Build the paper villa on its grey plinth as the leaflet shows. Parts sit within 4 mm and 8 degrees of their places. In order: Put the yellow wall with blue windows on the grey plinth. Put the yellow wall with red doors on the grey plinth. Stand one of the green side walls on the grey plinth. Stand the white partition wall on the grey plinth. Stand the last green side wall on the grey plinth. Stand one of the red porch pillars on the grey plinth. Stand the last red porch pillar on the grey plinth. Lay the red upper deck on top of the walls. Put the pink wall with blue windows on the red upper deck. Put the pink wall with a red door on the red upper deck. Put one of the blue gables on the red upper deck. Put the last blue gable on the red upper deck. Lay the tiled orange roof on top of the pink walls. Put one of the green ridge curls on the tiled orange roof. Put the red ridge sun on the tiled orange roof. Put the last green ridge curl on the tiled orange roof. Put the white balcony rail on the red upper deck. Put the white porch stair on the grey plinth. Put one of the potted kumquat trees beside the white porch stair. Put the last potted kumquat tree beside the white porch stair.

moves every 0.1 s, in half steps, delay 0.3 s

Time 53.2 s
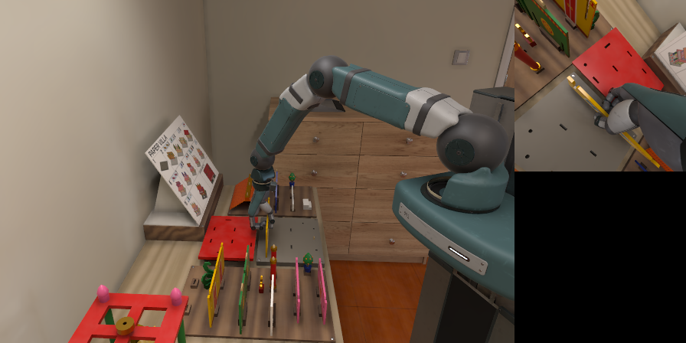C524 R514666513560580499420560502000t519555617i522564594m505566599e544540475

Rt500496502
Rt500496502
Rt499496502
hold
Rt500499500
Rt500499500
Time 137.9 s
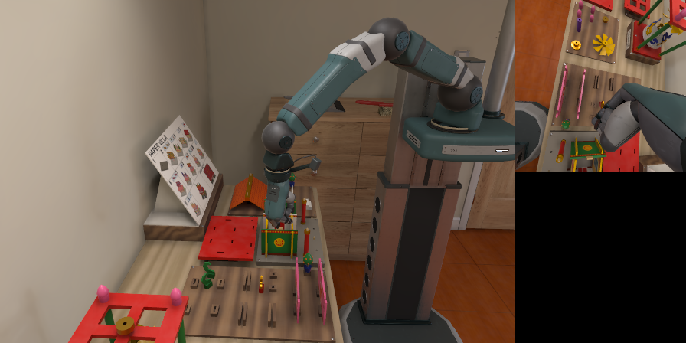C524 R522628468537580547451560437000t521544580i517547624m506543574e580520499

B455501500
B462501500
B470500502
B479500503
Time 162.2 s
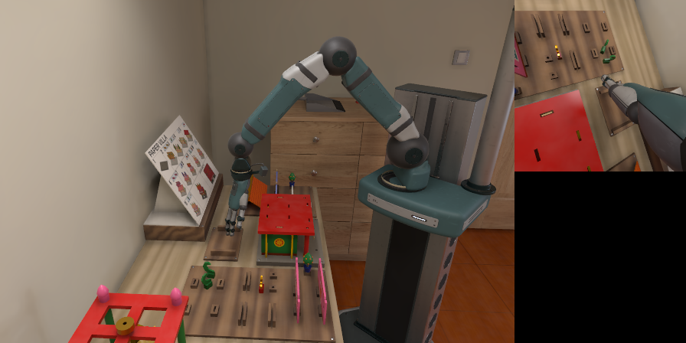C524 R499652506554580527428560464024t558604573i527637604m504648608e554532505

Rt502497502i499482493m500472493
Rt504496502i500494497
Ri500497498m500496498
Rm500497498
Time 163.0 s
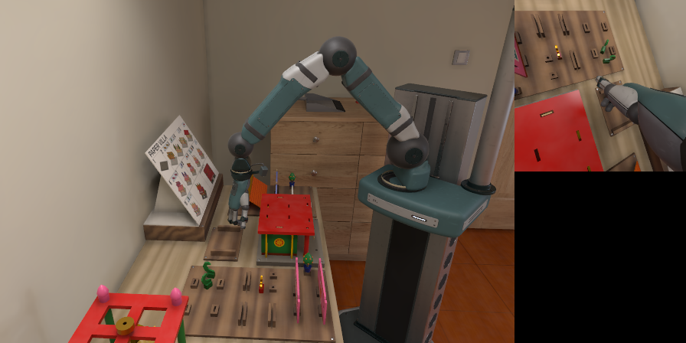C524 R499651506554580527428560465000t565595580i523577603m505580609e555532505

R524480436500516500500t499501500i500497498m500497497
R530486421501520498500t497502499i500497497m500496497
R535490415501522498500t495503499i499496497
R538496412500522500500t501500500i500499499m500498499
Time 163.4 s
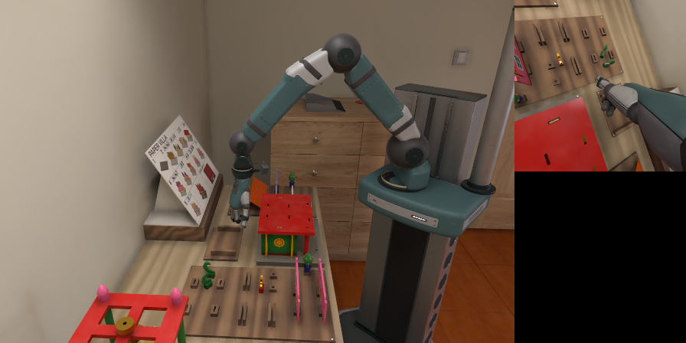C524 R501647499555580523426560469000t565595580i523566596m505569602e559528501

R542500414500522500500
R546502415500522500500
R548506416500522500500
R551510418500522500500
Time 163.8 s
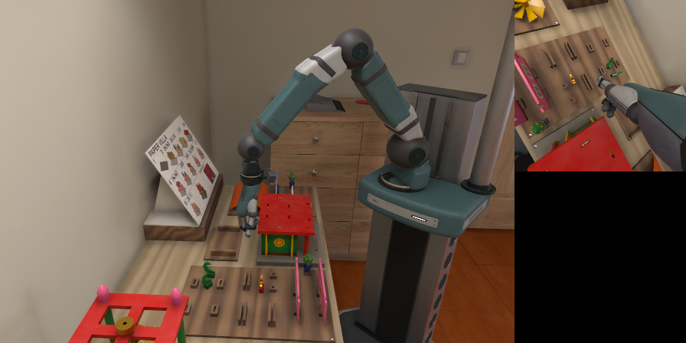C524 R511646477559580513422560483000t564596580i523563594m505565599e564526494

R552516422500522500500
R552522427500520500500
R550526437500518500500
R539530450500514500500
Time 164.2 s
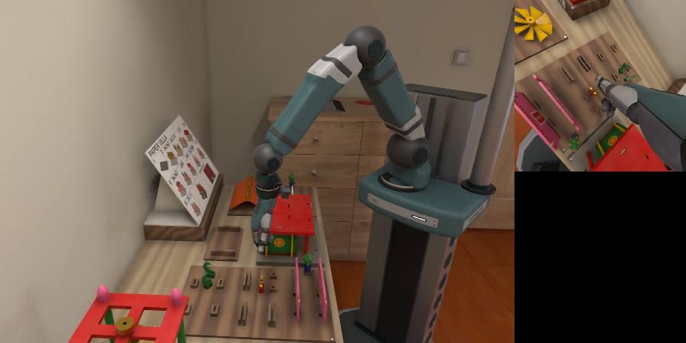C524 R520647461560580504420560494000t565596580i523563594m505565599e568524486

R528532466500510500500
R514528482
R505516493500502500500
R502506501
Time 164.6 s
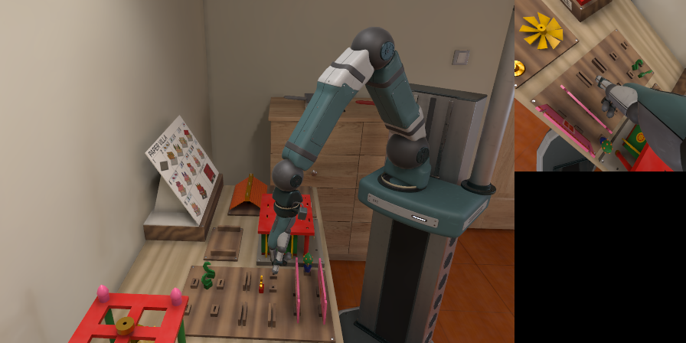C524 R530653448560580497420560504000t565596580i523563594m505565599e569526480

hold
R500500500
hold
hold
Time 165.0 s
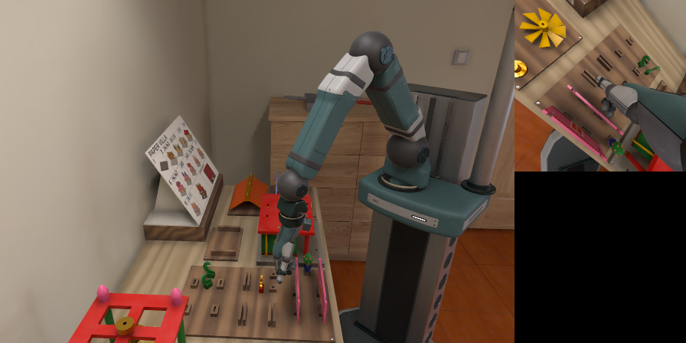C524 R531657447560580496421561505000t565596580i523563594m505565599e568527479

Rt519481505
Rt517480508
Rt516479508
Rt512478507
Rt508479507
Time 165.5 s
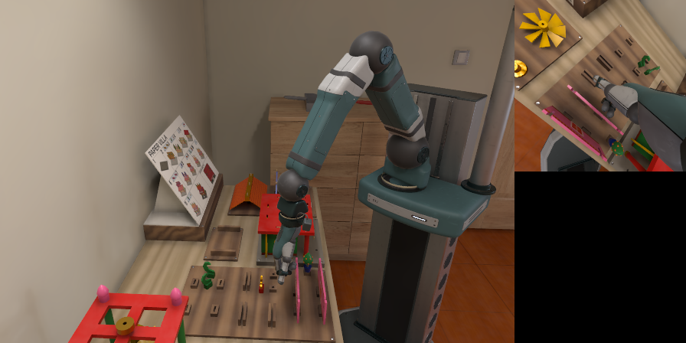C524 R531657446560580496421560505000t578583584i523563594m505565599e568527479

Rt505479508
Rt504476507
Rt503476506
Rt500476506
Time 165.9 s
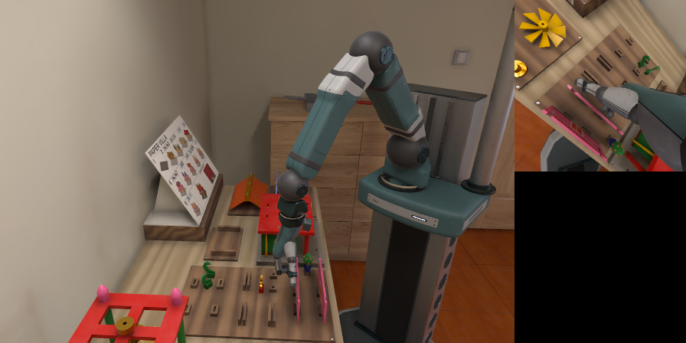C524 R531657446560580496420560505000t589558594i523563594m505565599e568527479

Rt499476505
Rt496476505
Rt494476504
Rt491478504
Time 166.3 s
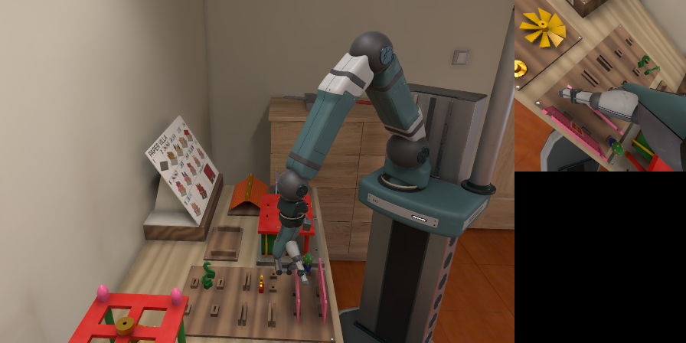C524 R531657446560580496420560505021t590528602i523563594m505565599e568527479

Rt489478503
Rt487482504
Rt484487506
Rt483493507
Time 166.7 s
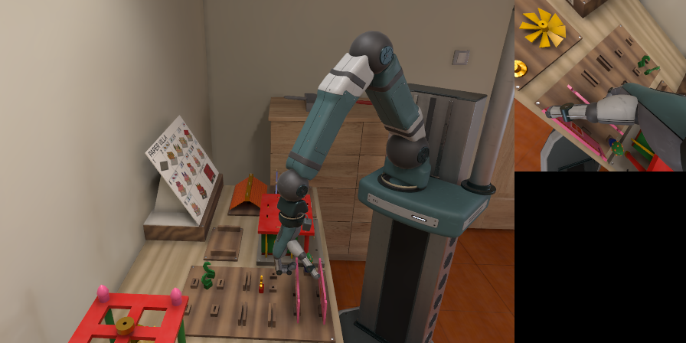C524 R531657446560580496420560505049t580500608i523563594m505565599e568527479

Rt496503503
Rt486508507
Rt485521509
Rt482530510
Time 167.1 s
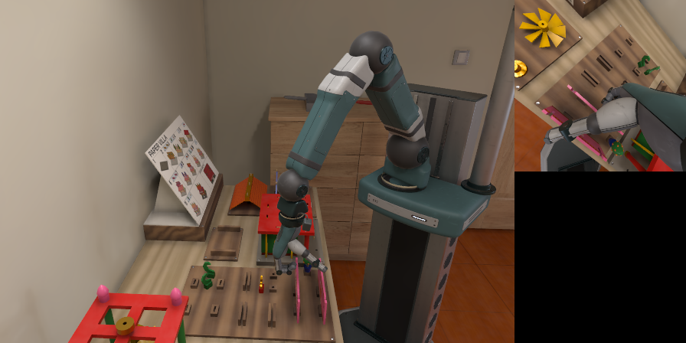C524 R531657446560580496420560505059t564490615i523563594m505565599e568527479

Rt481527507
Rt480519504
Rt481512502
Rt481508500
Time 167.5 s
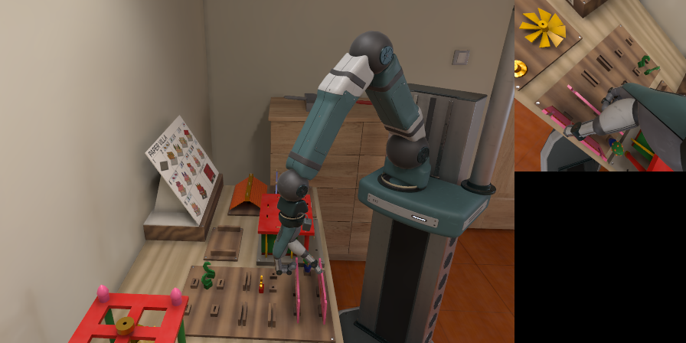C524 R531657446560580496421560505033t543517626i523563594m505565599e568527479

Rt483502500
Rt489501499
Rt496504499
Rt500506498
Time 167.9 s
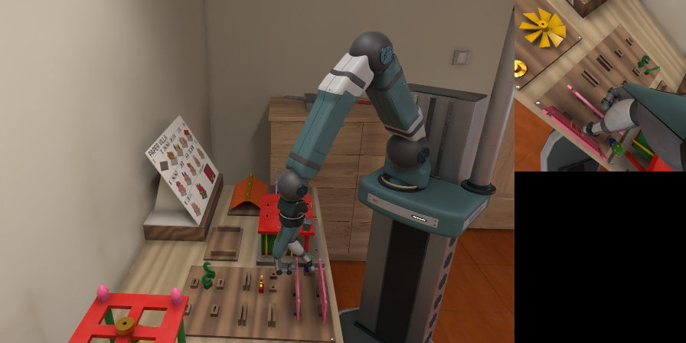C524 R531657446560580496421560505020t518529628i523563594m505565599e568527479

Rt501508498
R500502500t501507498
R499512502
R497526501
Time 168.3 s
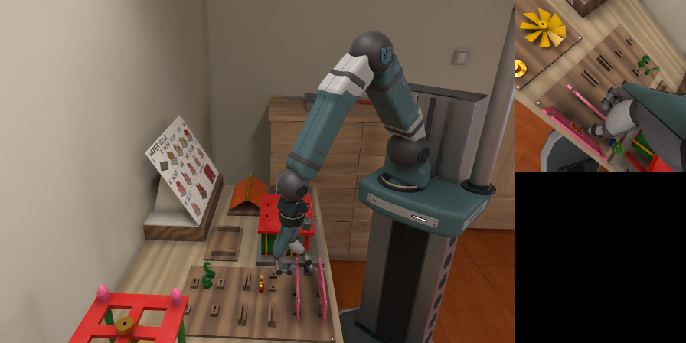C524 R531657446560580496421560505015t514535626i523563594m505565599e568527479

R497540501
R500550500
R500552500
R499548502
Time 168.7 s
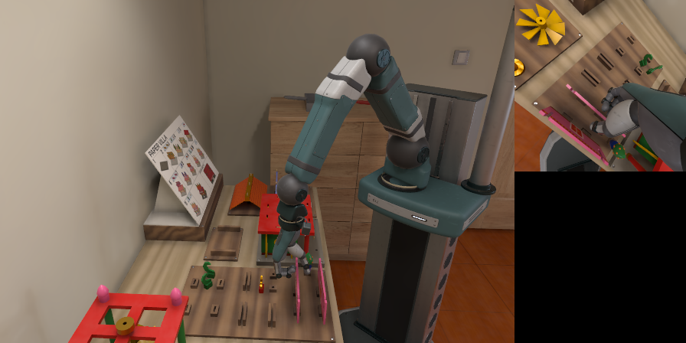C524 R531662447560580496421561505010t515539624i523563594m505565599e565530477

R501532503499496502500
R504514500499494502500
R506502501500494500500
R504500500500494500500
